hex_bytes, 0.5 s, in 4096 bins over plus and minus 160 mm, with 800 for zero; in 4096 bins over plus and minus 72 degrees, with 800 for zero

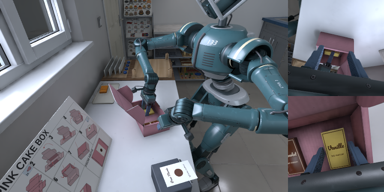R -18 616 792, -20 98 -7, -35 0 94, 56. L 77 513 552, -19 82 54, -94 0 -34, 57. Base. Camera 641, -2 54 84, 100 4 0

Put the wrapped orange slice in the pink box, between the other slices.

89D91544C8008008007DB8008008008008008007BD800800800
